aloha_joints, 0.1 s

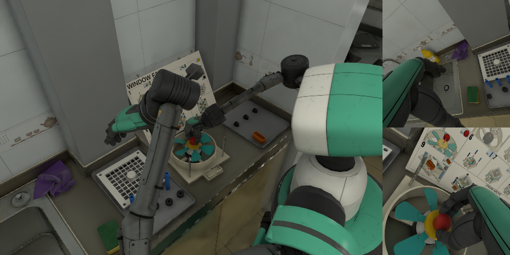R joints 94 57 -105 117 44 -76 98, 505 -218 875, 0 2 -100, 89 -45 -1, 24, tips 14 27 124, 24 66 125, 6 67 125, -10 42 56, -22 42 51. L joints 107 49 -50 114 81 -114 57, 424 172 1247, 0 0 -100, -100 0 0, 96, tips 15 12 123, 21 -106 124, 4 -106 125, -13 -107 122, -28 -104 102. Torso joints 253. Base. Camera 110 507 1719, 36 -64 -69, -87 -49 1
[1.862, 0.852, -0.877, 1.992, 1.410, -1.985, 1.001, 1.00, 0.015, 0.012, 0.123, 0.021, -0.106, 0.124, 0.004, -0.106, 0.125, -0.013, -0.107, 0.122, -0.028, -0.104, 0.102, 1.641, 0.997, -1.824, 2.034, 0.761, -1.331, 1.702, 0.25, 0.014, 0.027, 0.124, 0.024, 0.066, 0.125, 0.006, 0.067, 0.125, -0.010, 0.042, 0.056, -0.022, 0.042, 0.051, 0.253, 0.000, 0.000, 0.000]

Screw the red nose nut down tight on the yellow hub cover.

[1.859, 0.853, -0.879, 1.993, 1.408, -1.982, 1.001, 1.00, 0.015, 0.012, 0.123, 0.021, -0.106, 0.124, 0.004, -0.106, 0.125, -0.013, -0.107, 0.122, -0.028, -0.104, 0.102, 1.603, 0.822, -1.770, 1.895, 0.870, -1.645, 2.089, 0.10, 0.018, 0.042, 0.120, 0.023, 0.060, 0.124, 0.006, 0.060, 0.123, -0.010, 0.042, 0.057, -0.021, 0.041, 0.052, 0.253, 0.000, 0.000, 0.000]
